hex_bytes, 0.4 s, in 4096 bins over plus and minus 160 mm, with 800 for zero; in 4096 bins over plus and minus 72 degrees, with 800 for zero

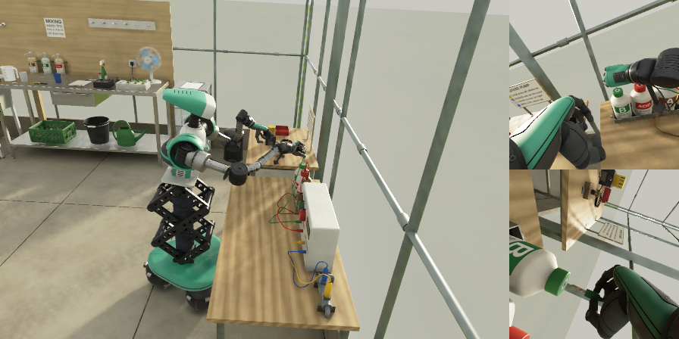R 356 872 1934, 93 36 -3, 3 0 100, 1, tips 18 36 105, 18 59 107, 6 45 62, -10 43 56, -22 42 51. L 107 838 2008, 27 93 -26, -94 19 -27, 14, tips 18 -26 106, 17 -67 108, 7 -43 74, -10 -40 66, -22 -39 59. Base. Camera 1111, 2 45 89, 100 -5 0

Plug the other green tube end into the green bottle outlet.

80C80180E800800800FED7E777E8707D387A8778068028028008008007FE8077F3800800800800800800DAF800800800800800800800800800800800800800800800800800800
